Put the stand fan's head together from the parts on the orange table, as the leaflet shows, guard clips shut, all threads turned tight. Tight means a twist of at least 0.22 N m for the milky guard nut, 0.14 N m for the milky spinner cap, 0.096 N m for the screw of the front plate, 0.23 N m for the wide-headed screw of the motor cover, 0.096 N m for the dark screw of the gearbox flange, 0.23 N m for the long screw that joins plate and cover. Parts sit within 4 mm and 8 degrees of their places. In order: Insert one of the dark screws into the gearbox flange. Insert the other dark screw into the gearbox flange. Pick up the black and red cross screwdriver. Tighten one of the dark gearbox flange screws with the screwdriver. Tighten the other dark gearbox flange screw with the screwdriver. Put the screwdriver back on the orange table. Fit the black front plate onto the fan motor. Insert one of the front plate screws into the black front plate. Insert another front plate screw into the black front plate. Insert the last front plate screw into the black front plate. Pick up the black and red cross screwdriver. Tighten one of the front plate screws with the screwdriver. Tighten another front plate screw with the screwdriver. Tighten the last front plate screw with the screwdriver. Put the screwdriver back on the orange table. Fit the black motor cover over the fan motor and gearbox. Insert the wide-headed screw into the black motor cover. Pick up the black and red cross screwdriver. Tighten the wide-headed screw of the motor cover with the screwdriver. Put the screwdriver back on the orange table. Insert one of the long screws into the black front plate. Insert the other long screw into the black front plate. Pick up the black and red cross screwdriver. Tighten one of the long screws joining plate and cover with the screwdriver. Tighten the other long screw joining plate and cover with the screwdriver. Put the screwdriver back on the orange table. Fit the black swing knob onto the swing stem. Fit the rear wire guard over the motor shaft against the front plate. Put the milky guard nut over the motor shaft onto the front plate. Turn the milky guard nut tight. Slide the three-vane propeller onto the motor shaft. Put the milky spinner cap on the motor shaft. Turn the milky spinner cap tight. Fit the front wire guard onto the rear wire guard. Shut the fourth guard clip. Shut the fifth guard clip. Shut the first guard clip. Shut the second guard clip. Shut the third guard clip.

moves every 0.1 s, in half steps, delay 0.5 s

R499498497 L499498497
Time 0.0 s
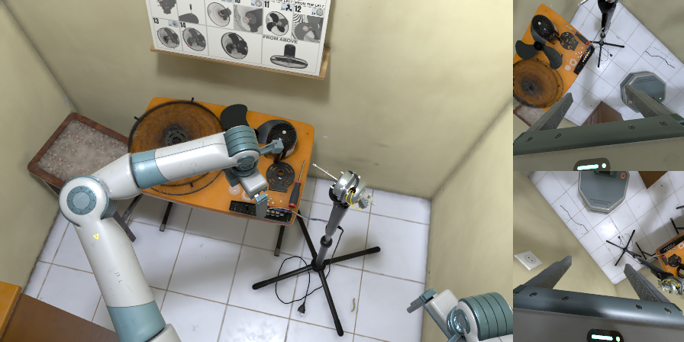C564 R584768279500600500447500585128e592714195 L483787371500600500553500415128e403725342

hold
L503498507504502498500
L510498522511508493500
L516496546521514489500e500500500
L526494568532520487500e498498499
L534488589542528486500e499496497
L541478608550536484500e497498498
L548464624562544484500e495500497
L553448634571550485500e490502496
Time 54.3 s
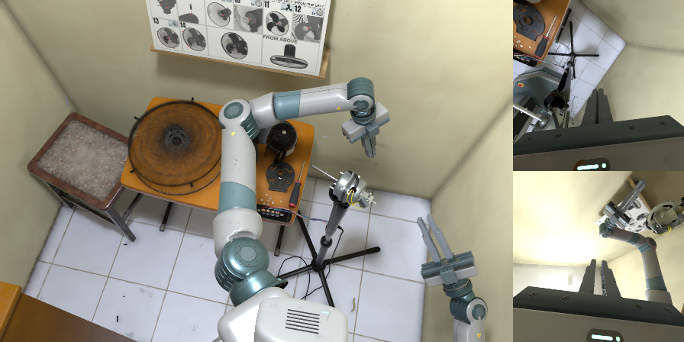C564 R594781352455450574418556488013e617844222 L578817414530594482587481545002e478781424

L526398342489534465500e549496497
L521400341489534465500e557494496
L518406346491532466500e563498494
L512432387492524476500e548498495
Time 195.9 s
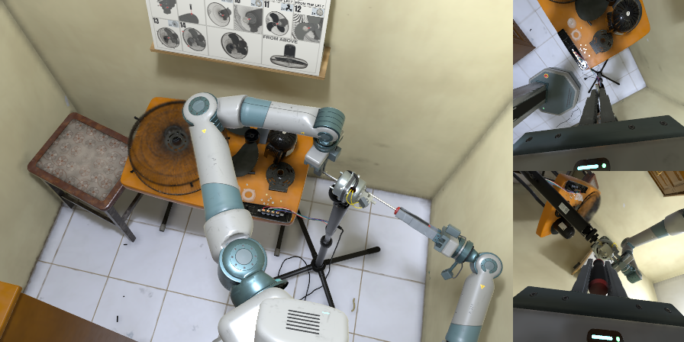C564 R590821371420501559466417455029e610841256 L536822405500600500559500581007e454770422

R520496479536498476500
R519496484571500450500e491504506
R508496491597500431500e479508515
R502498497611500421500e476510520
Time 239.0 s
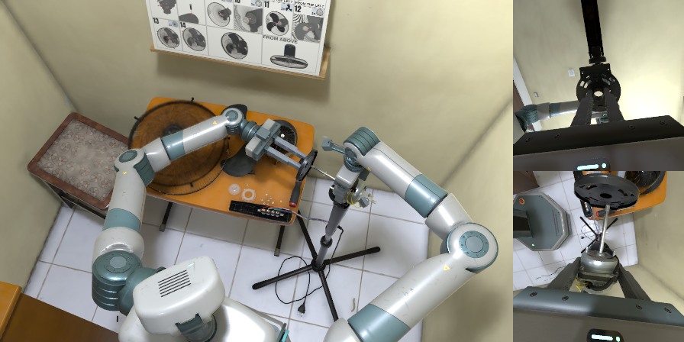C564 R555823390501600500557500582082e605753321 L527819409582501443557500582026e397816405

L515498488
L526498481
L535498475
L540498471e534502502
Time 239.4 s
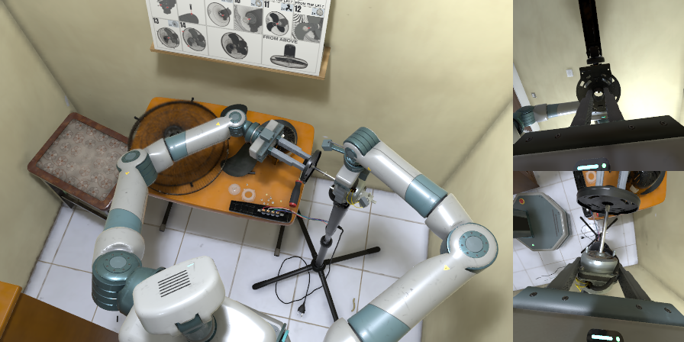C564 R555823390501600500557500582082e605753321 L528819409583501444556500583026e398816405

L542498470e534500502
L543498468
L542498470
L529498476
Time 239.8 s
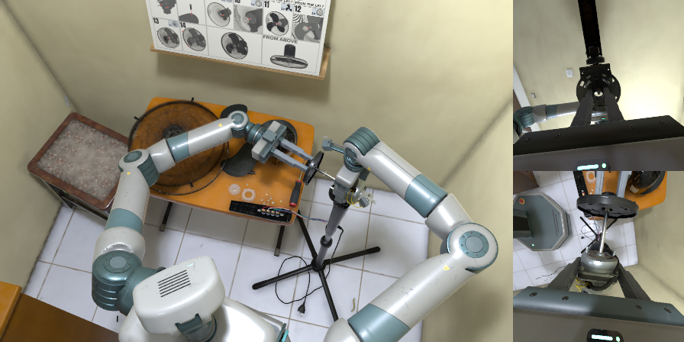C564 R555823390501600500557500582082e605753321 L531819407583501444556500583026e400817405

L516498486
hold
hold
hold
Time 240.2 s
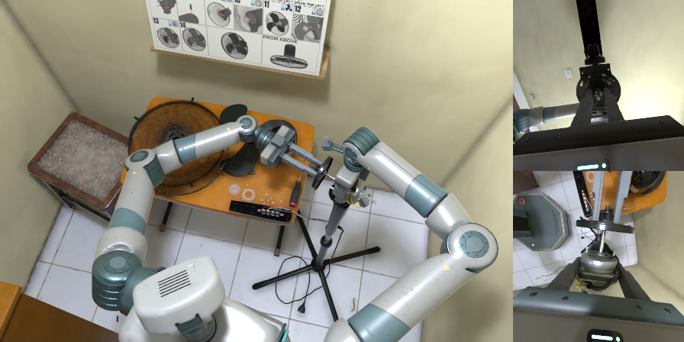C564 R555823390501600500557500582082e605752321 L538819402583501444556500583026e405817405

L507498493
L515498488
L522498483
L522498483
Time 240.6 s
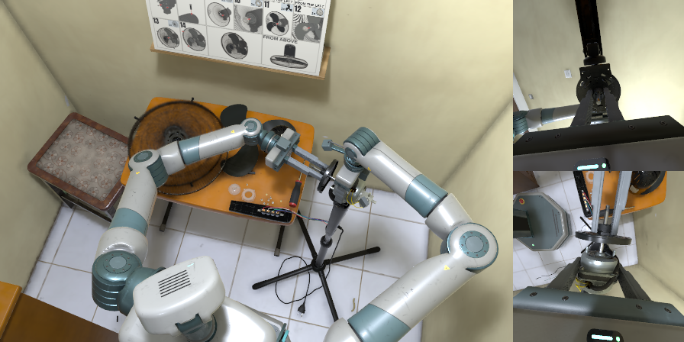C564 R555823390501600500557500582082e605752321 L540819401583501444556500583026e406817405

L516498486
hold
hold
hold
hold
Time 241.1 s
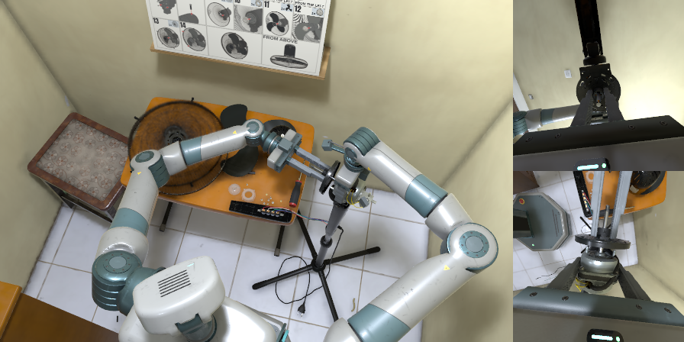C564 R555823390501600500557500582082e605752321 L543819399583501444556500583026e408818405

L499496497
hold
hold
hold
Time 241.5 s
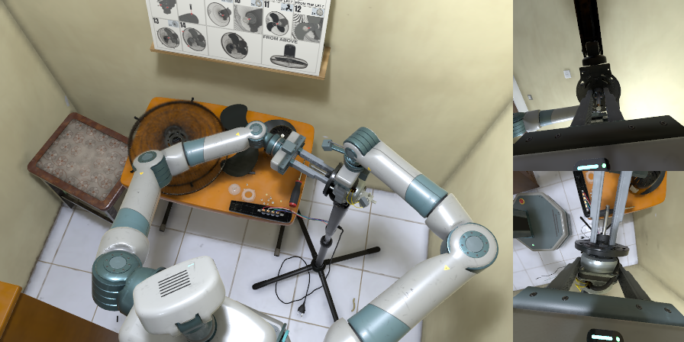C564 R555823390501600500557500582082e605752321 L544819398583501444556500583026e409818405

L502496497
R498498499 L506498494
R496498500 L509498494
L510498492
R494498501 L508498491
L510498492
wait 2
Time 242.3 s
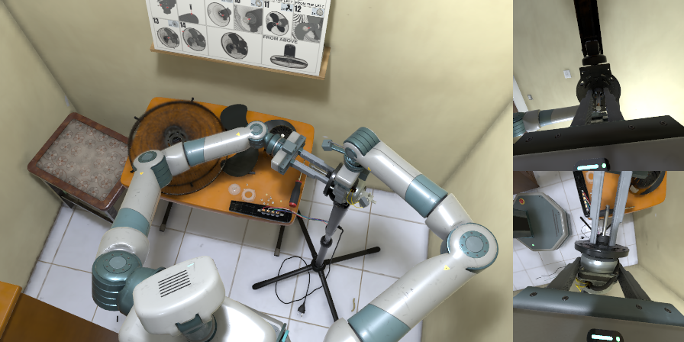C564 R555823390501600500557500582082e605753321 L545819397583501444556500583026e410818405

hold
L506498494
R496498500 L502498497
L498498499
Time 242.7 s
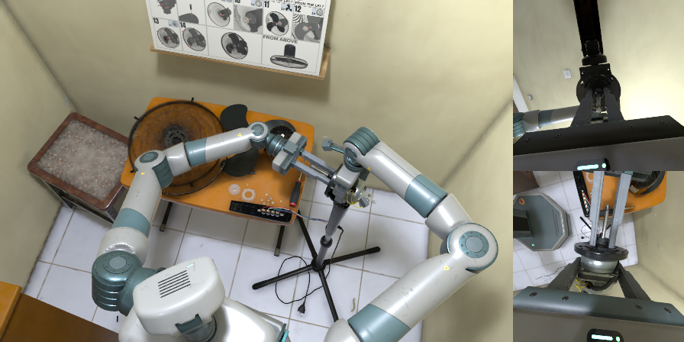C564 R555823390501600500557500582082e605753321 L546819397583501444556500583026e410818405

R497498498 L497498501
hold
L497498501
hold
hold
L497498501500500500516
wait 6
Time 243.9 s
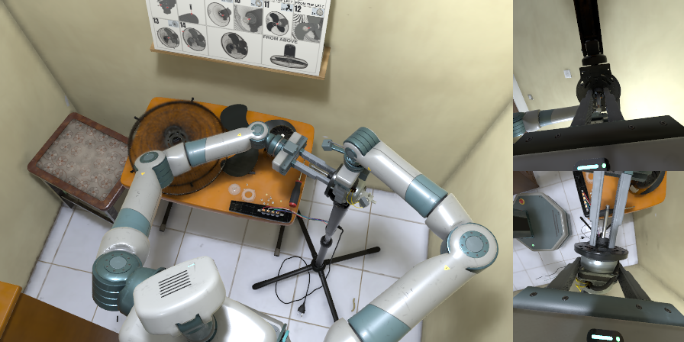C564 R555823390501600500557500582082e605752321 L546819397583500444556500583041e410818405

hold
L497498498
hold
hold
R498498499500500500522 L497496498
hold
R498498499
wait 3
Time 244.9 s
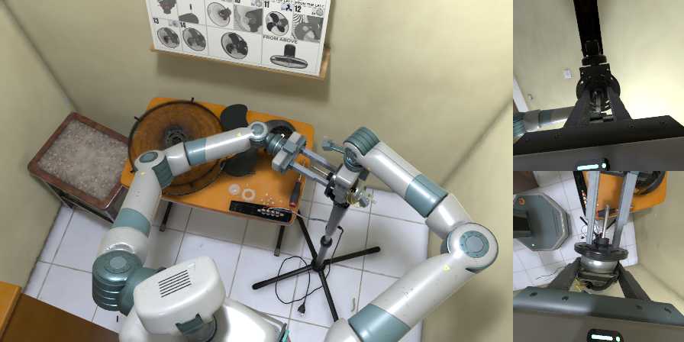C564 R555823390501600500557500582083e605752321 L545819397583501444556500583042e410818405

R499460497 L468498518
R498422499 L439498537
R497390498 L411498555
R485384498498500503497e485442502 L401494563499498497497e437486503
R447406495489500514500 L398476573494496494500e436488500
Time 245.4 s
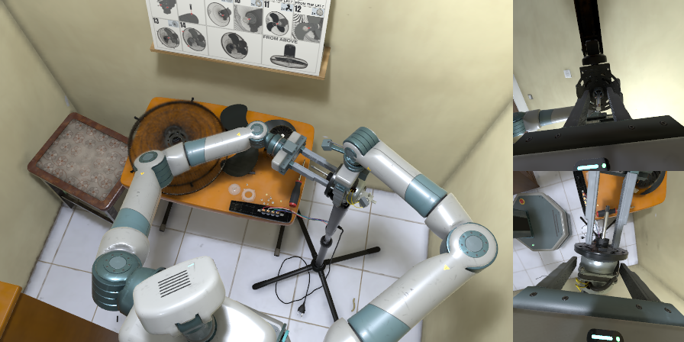C564 R555823390501600500557500582104e605753321 L545819397583501443557500583042e410818405

R401438492476500527497 L396456584487492490497e436490497
R359474492465502537500 L390436589482490484500
R333500492459508543497 L383428590478488479497
R323520493453518541500 L370432579476488474500
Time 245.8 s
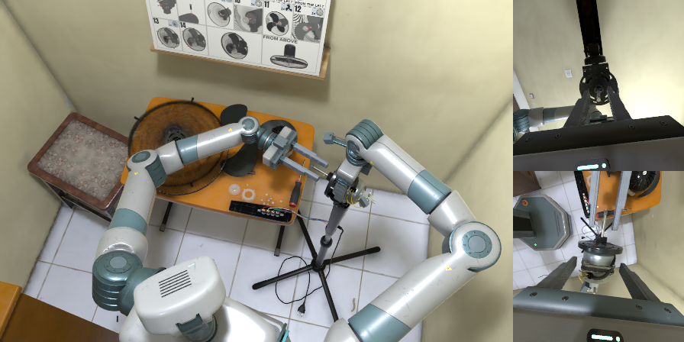C564 R555810390500600500557500582100e604746321 L534819405583500444556500583039e402817405

R321532492448528538497 L359444563477490469497
R328548499444540529500 L349468538481492467500e417534455
R338560507444550517497e410568583 L343494513485492467497
R353580517450558502500 L345522488489494469500
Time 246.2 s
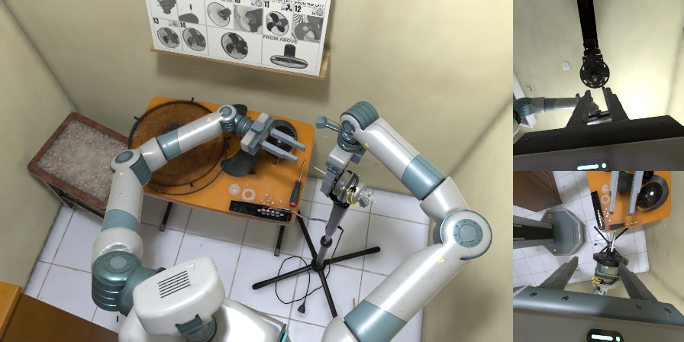C564 R537803390484598485557522579095e596745330 L518811418585490448552504585033e390816404

R371600526458562488497 L350544468492494471497
R393620535471562475500 L361562451494494472500
R415638541483560466497 L370572440496492476497
R444650545498550458500 L380580432497492479500
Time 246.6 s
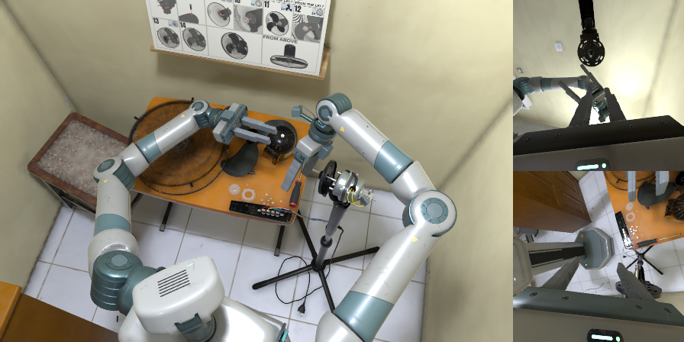C564 R509810390462585464563552557089e583755344 L495805427585471455548505587027e376820398

R466660547511540455497 L387580432497492482497
R488666546526522455500 L420560447499494487500
R505670545535506456497e434520527 L455534467500496493497
R520670543545488458500e437524525
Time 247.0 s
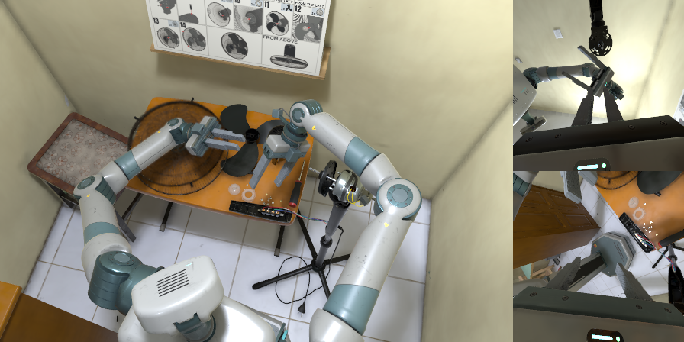C564 R491827395458581460582553522083e570763354 L472814421581457460545502589021e361828385

R529666540549474460497e439526523
R531656533546468465500e447536517
R526642526539468472497e451546514
R518626516526476481500e462562507
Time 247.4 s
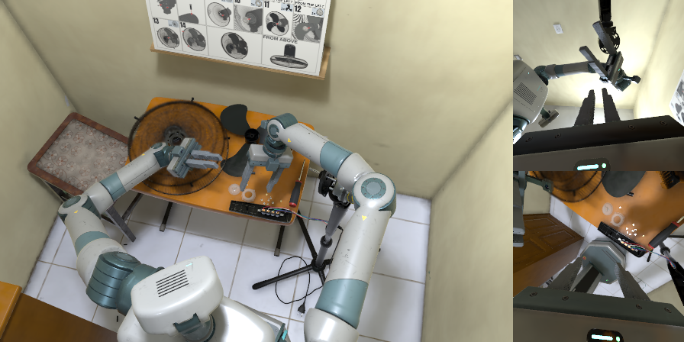C564 R486853403473593473595530510077e559768359 L457824413579450464541500591015e352833374

R512606507515486491497e469564504 Le503498507
R506572501508494495500e481548500
R504538500504498498497
hold
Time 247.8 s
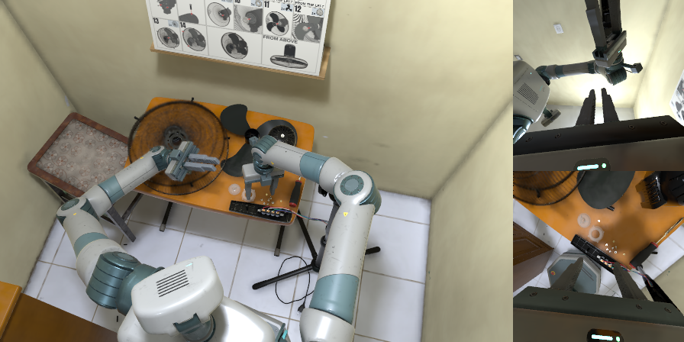C564 R491879409495600493596506528071e551773362 L457825413579450464541500591015e352833373

R501502498500500500497
R499498497500500500500
R499498497500500500497
hold
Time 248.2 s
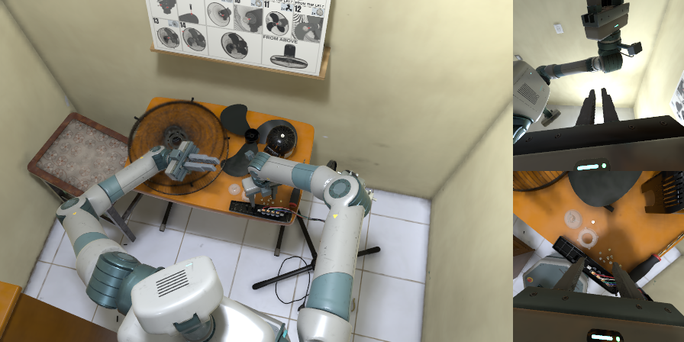C564 R492893410500600499594500534065e547780363 L457825413579450464541500591015e352832374

R502498497500500500497
L502498497
R505498496500500500497 L505498496
hold
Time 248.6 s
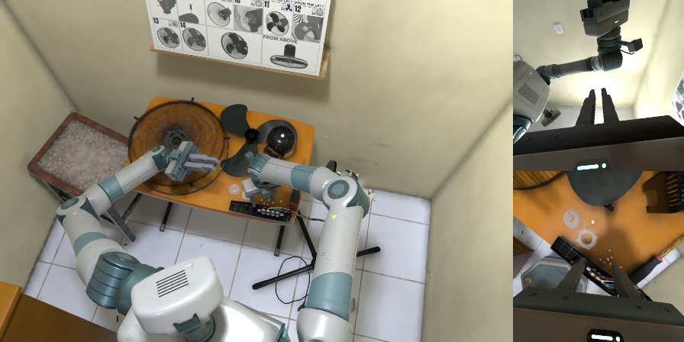C564 R492893410500600500594500534059e547781363 L457825413579450464541500591015e352832374

R502498497502500501497
hold
R499496497500500500497
hold
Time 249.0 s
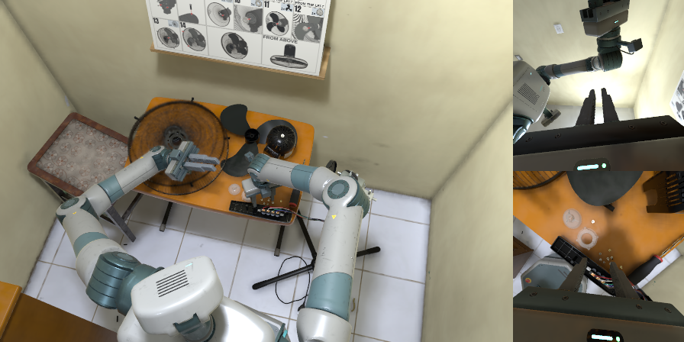C564 R492893410500600499594500534053e547781363 L457825413579450464541500591015e352832374

R501498498500500500497
hold
R501498498500500500497
hold
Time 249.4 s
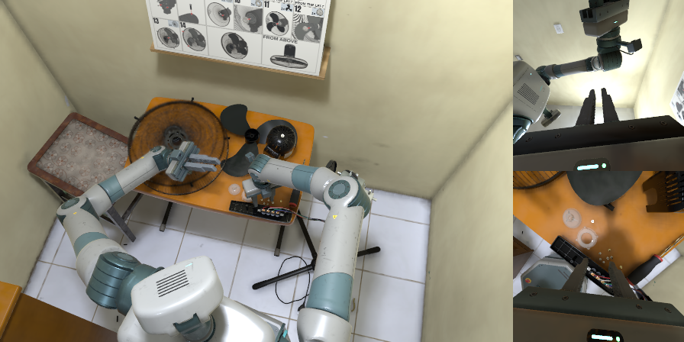C564 R492893410500600500594500534047e547781363 L457825412579450464541500591015e352833374

R499498497500500500497
hold
R501498498500500500497
hold
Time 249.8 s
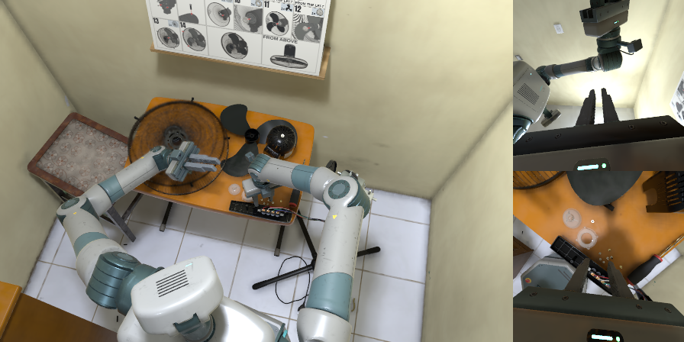C564 R492893410500600500594500534041e547781363 L457825412579450464541500591015e352833374

R502498497500500500497
hold
R501498498502500501497
R501498498
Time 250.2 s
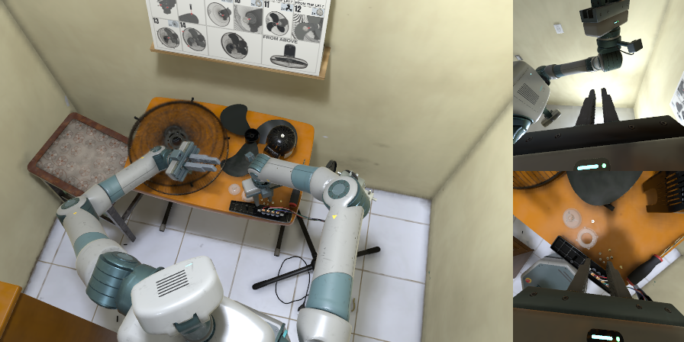C564 R492893410500600500594500534035e547781363 L457825412579450464541500591015e352833374

R501498498500500500497
hold
R499498497500500500497
hold
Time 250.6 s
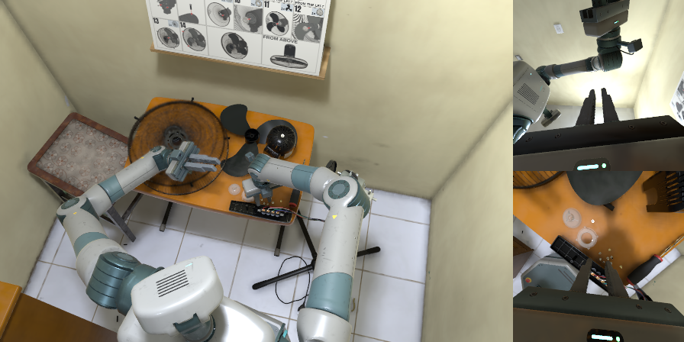C564 R492893410500600499594500534029e547781363 L457825412579450464541500591015e352833374

R501498498500500500497
hold
R502498497500500500497
hold
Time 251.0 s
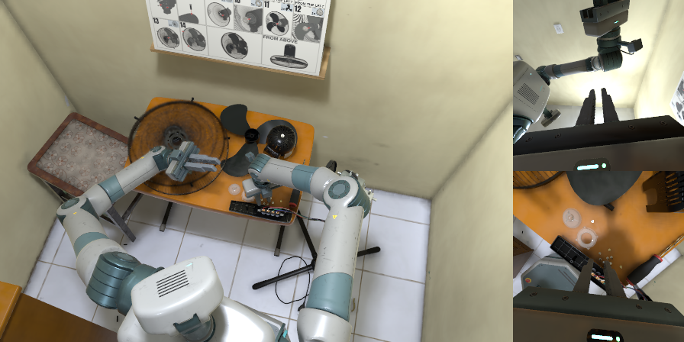C564 R492893410500600499594500534023e547781363 L457825412579450464541500591015e352833374

R500498500502500501495
R496506514
R490516527
R489528529
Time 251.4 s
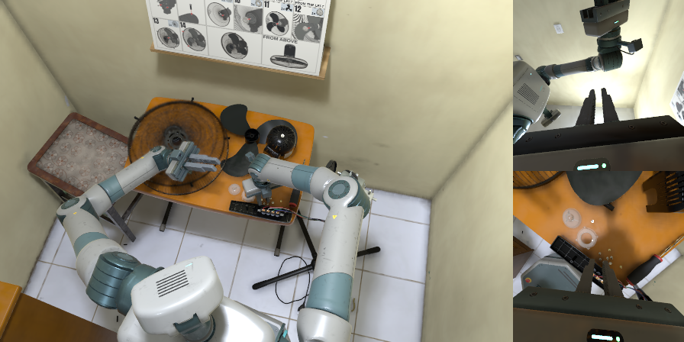C564 R492893410500600499594500534017e547781363 L457825412579450464541500591015e352833374

R492532521
R495524511
hold
R500502500501500498500
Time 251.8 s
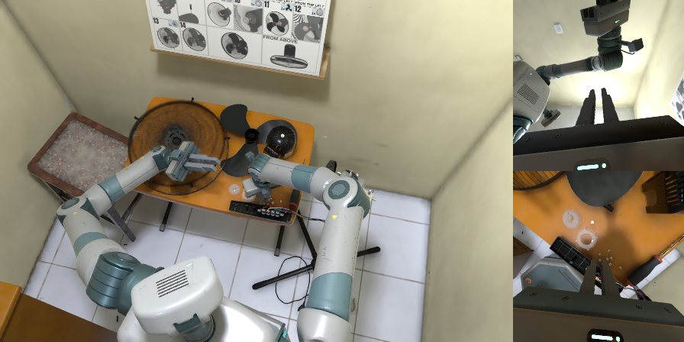C564 R492895413500600500594500534012e546782363 L457825412579450464541500591015e352833374

hold
hold
hold
R501498498
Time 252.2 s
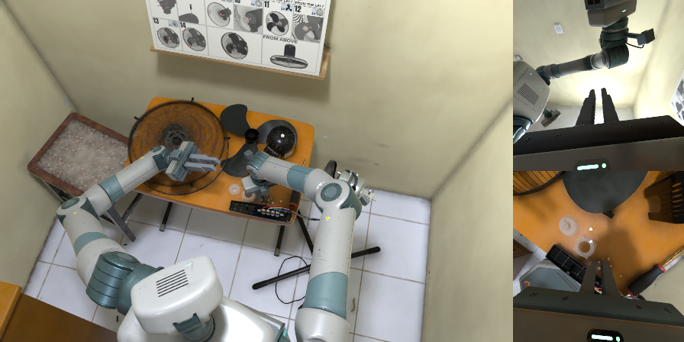C564 R491899415500600500594501534012e542787363 L457825413579450464541500591015e352833374

hold
R500498500
hold
hold
